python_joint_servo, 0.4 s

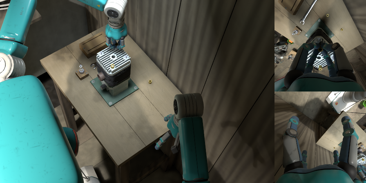R joints 88 46 -50 95 97 -113 -21, 454 -160 318, 0 0 -100, -1 100 0, 126, tips 0 -73 123, 72 0 123, 0 72 123, -72 0 123. L joints 114 73 -112 103 -66 72 53, 461 315 236, 0 0 -100, 98 18 0, 10, tips 0 12 123, 11 0 122, 0 -11 123, -11 0 122. Torso joints 426. Base. Camera 94 -497 1399, 26 43 -86, 89 -45 4
right.servo_j([1.534, 0.798, -0.871, 1.659, 1.701, -1.964, -0.360])
right.gripper.move(0.126)
right.move_thumb(0.000, -0.073, 0.123)
right.move_index(0.072, 0.000, 0.123)
right.move_middle(0.000, 0.072, 0.123)
right.move_ring(-0.072, 0.000, 0.123)
left.servo_j([1.998, 1.269, -1.951, 1.798, -1.145, 1.264, 0.924])
left.gripper.move(0.010)
left.move_thumb(0.000, 0.012, 0.123)
left.move_index(0.011, 0.000, 0.122)
left.move_middle(0.000, -0.011, 0.123)
left.move_ring(-0.011, 0.000, 0.122)
torso.move(0.426)
base.move(0.000, 0.000, 0.000)

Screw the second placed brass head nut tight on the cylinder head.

right.servo_j([1.533, 0.798, -0.871, 1.660, 1.700, -1.963, -0.360])
left.servo_j([1.925, 1.286, -1.849, 1.802, -1.185, 1.308, -0.023])
left.gripper.move(0.000)
left.move_thumb(0.000, 0.003, 0.118)
left.move_index(0.000, 0.000, 0.117)
left.move_middle(0.000, 0.003, 0.115)
left.move_ring(0.000, 0.000, 0.116)
